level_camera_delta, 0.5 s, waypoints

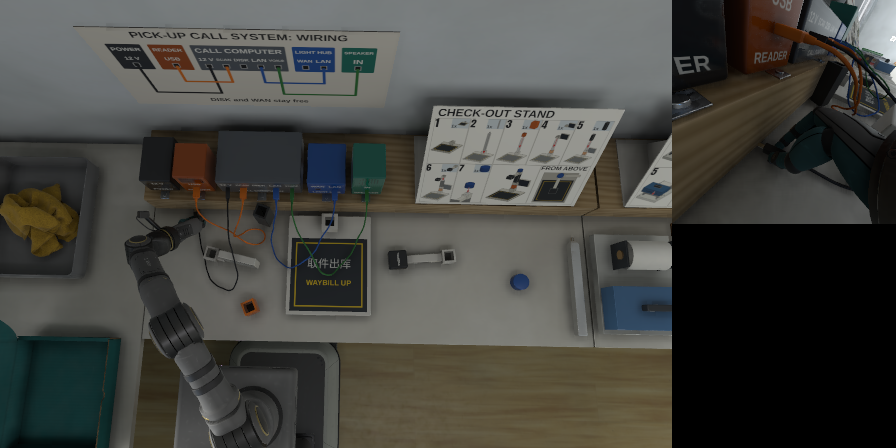R -393 1301 310, -9 87 48, 98 0 19, 1, tips 14 29 104, 13 46 106, 6 37 54. Base. Camera 1314, 0 98 22, 100 0 0

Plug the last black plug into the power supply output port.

R462427477495489503499t501510497i502490496m500500499 B500500500
